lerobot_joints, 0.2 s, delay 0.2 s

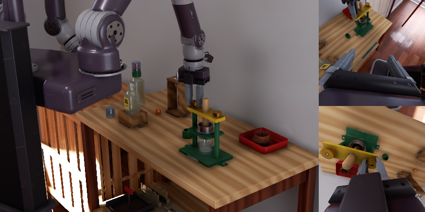R joints 7 39 35 83 0 21 168, 463 -238 179, 2 0 -100, -10 100 -1, 27. L joints -11 2 55 125 117 44 -8, 281 8 285, 17 -66 -73, -98 -18 -7, 94. Torso joints 941. Base. Camera -990 -1099 813, 77 53 -36, 56 -83 -3
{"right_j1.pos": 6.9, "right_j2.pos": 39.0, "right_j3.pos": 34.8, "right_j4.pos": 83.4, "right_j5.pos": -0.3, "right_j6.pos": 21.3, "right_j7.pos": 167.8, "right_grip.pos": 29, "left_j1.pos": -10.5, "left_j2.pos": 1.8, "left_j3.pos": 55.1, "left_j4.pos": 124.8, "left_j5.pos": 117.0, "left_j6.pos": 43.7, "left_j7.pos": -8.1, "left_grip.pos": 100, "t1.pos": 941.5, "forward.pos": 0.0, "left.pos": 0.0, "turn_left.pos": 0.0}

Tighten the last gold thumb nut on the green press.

{"right_j1.pos": 7.0, "right_j2.pos": 39.1, "right_j3.pos": 34.8, "right_j4.pos": 83.3, "right_j5.pos": 0.6, "right_j6.pos": 21.5, "right_j7.pos": 156.4, "right_grip.pos": 40, "left_j1.pos": -10.5, "left_j2.pos": 1.8, "left_j3.pos": 55.1, "left_j4.pos": 124.8, "left_j5.pos": 116.9, "left_j6.pos": 43.7, "left_j7.pos": -8.0, "left_grip.pos": 100, "t1.pos": 941.5, "forward.pos": 0.1, "left.pos": -0.1, "turn_left.pos": 0.0}
